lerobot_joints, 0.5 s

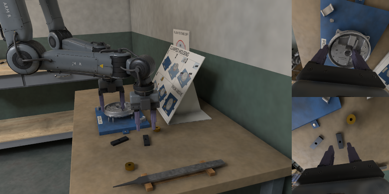R joints -2 -2 3 89 28 -87 64, 411 -289 63, 0 0 -100, 100 -8 0, 42. L joints 5 -2 -46 81 -29 -85 -10, 305 -65 58, 0 -1 -100, 100 9 0, 75. Torso joints 678. Base. Camera 300 -1014 431, 15 93 -34, 98 -17 -5
{"right_j1.pos": -1.6, "right_j2.pos": -1.5, "right_j3.pos": 2.5, "right_j4.pos": 88.8, "right_j5.pos": 27.6, "right_j6.pos": -86.6, "right_j7.pos": 64.5, "right_grip.pos": 45, "left_j1.pos": 4.8, "left_j2.pos": -2.0, "left_j3.pos": -46.1, "left_j4.pos": 81.0, "left_j5.pos": -28.6, "left_j6.pos": -84.9, "left_j7.pos": -10.2, "left_grip.pos": 80, "t1.pos": 677.9, "forward.pos": 0.0, "left.pos": 0.0, "turn_left.pos": 0.0}

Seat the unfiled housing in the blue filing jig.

{"right_j1.pos": -1.5, "right_j2.pos": -1.5, "right_j3.pos": 2.5, "right_j4.pos": 88.8, "right_j5.pos": 27.6, "right_j6.pos": -86.6, "right_j7.pos": 64.5, "right_grip.pos": 45, "left_j1.pos": 5.7, "left_j2.pos": -1.6, "left_j3.pos": -47.3, "left_j4.pos": 78.9, "left_j5.pos": -27.7, "left_j6.pos": -82.7, "left_j7.pos": -9.9, "left_grip.pos": 69, "t1.pos": 678.0, "forward.pos": 0.0, "left.pos": 0.0, "turn_left.pos": 0.0}
